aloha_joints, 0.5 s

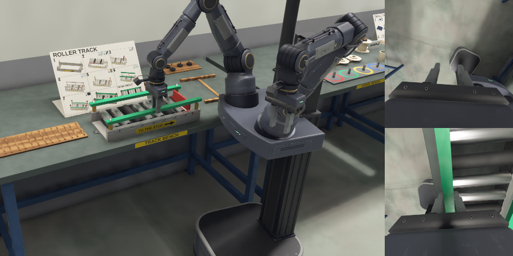R joints -26 39 -29 105 -3 42 -5, 453 -184 103, -1 0 -100, 17 -99 0, 23. L joints -16 -15 -38 99 -27 85 -1, 268 448 331, 0 -1 -100, 34 -94 0, 43. Torso joints 581. Base. Camera 1013 1426 981, -36 -79 -49, -92 38 6
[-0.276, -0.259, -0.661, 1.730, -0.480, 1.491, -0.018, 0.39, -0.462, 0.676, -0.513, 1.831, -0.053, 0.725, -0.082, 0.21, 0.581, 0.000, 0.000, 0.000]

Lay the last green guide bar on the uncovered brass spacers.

[-0.276, -0.259, -0.660, 1.729, -0.480, 1.491, -0.018, 0.39, -0.459, 0.677, -0.510, 1.830, -0.054, 0.720, -0.087, 0.13, 0.581, 0.000, 0.000, 0.000]
